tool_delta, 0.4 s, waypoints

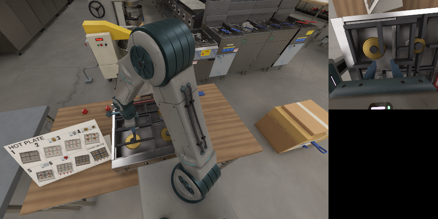R -175 614 358, 0 100 0, -24 0 97, 39. Base. Head -14 52. Camera 849, 0 78 62, 100 0 0

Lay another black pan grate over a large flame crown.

R519455537501500500514 B500500500 E499500
